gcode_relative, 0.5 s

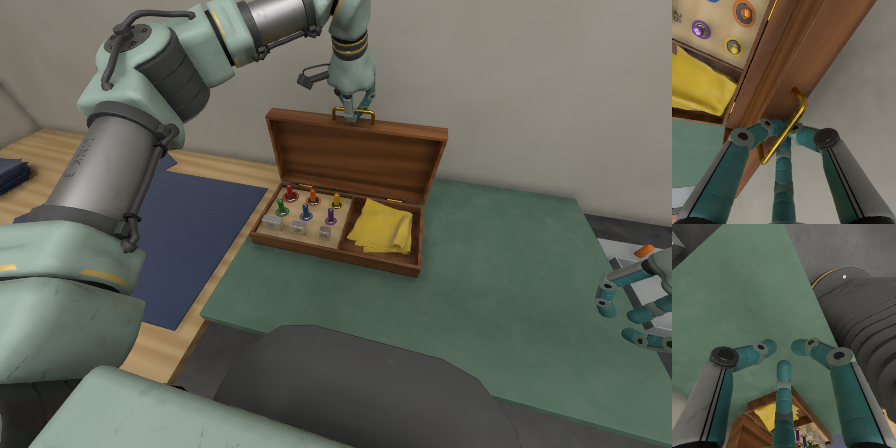R 335 -331 1037, 0 0 -100, -50 87 0, 21, tips 0 -18 146, 16 9 146, -16 9 147. L 668 125 1118, 40 0 -92, 46 87 19, 0, tips 0 6 147, 6 -4 147, -6 -4 147. Base. Head 15 48. Camera 103 18 1386, 64 17 -75, 25 -97 0

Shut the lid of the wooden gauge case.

T1 G91 G1 X-0.3 Y0.3 Z0.2
T2 G91 G1 X-102.9 Y0.1 Z-25.9 A-0.1 B2.4 C0.0 S0.0
T2 M100 (index) -0.9 0.2 0.1
